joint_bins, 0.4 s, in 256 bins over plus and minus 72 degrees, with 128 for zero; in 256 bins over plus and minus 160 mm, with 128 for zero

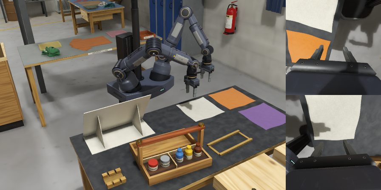R joints -28 60 25 86 -42 60 -8, 401 131 147, 0 0 -100, 99 -16 0, 66. L joints 20 13 -12 122 -24 36 -106, 313 386 147, 0 0 -100, -100 4 0, 66. Torso joints 590. Base. Camera 1539 -1136 1060, -70 53 -48, 62 79 -4

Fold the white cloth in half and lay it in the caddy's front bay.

126 130 129 126 128 129 126 154 128 128 128 128 128 128 128 153 128 129 131 124
